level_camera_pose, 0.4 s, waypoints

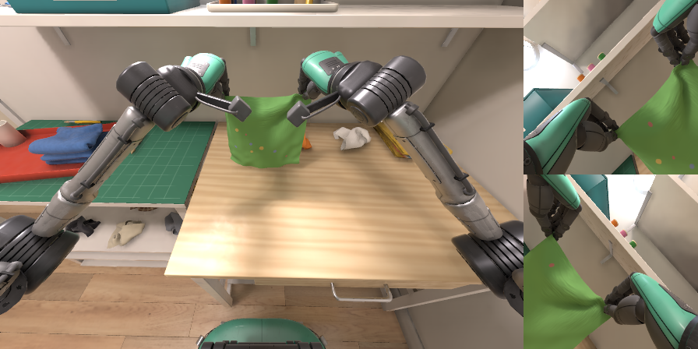R 104 171 424, 1 74 68, -34 -63 70, 0, tips 15 44 124, 22 51 126, 5 49 125, -13 47 122, -28 49 109. L -95 174 424, 1 74 67, -21 66 -72, 0, tips 14 -44 124, 23 -51 126, 3 -45 124, -12 -47 122, -27 -49 109. Base. Head 0 36. Camera 457, 0 73 68, 100 0 0
R526543356501574568466437570000t500500500i500500500m500500500r500500500l500500500 L476543356501574567479566428000t500500500i500500500m500500500r500500500l500500500 B500500500 E500500

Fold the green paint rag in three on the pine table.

R526543360501574568466437570000t504530484i497482492m500490495r500501500 L476544361t505471485i495520490m502507496
